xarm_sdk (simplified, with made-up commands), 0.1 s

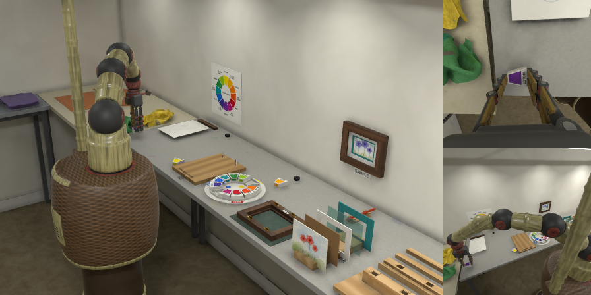R 353 738 880, 1 1 -100, 19 -98 -1, 47. Base. Camera -385 -1808 1846, 40 83 -38, 90 -44 0
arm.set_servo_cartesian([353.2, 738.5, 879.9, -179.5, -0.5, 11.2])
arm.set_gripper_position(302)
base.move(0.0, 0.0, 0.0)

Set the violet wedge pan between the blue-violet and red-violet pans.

arm.set_servo_cartesian([357.2, 706.2, 912.6, -179.7, -0.4, 6.6])
arm.set_gripper_position(265)
base.move(0.2, -0.1, 0.0)
